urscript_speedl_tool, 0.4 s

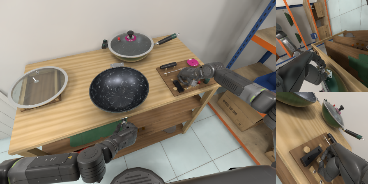R 270 613 544, 7 99 10, -64 -4 77, 0, tips 17 36 106, 19 54 107, 7 44 68, -10 41 61, -22 40 55. L -58 552 243, -14 46 88, -97 -22 -4, 18, tips 15 -27 124, 24 -59 125, 7 -63 125, -10 -43 56, -22 -42 51. Base. Head -10 52. Camera 630, 0 79 61, 100 0 0

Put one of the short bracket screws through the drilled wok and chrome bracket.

speedl(in_tool([-0.006, 0.001, -0.052, 0.00, 0.00, 0.00]), a=5) # right
rq_move(255) # right
set_thumb([0.000, 0.000, 0.000]) # right
set_index([0.000, 0.000, 0.000]) # right
set_middle([0.000, 0.000, 0.000]) # right
set_ring([0.000, 0.000, 0.000]) # right
set_little([0.000, 0.000, 0.000]) # right
speedl(in_tool([0.000, 0.000, 0.000, 0.00, 0.00, 0.00]), a=5) # left
rq_move(247) # left
set_thumb([0.000, 0.000, 0.000]) # left
set_index([0.000, 0.000, 0.000]) # left
set_middle([0.000, 0.000, 0.000]) # left
set_ring([0.000, 0.000, 0.000]) # left
set_little([0.000, 0.000, 0.000]) # left
set_base([0.000, 0.000, 0.000])
set_head([0.00, 0.00])
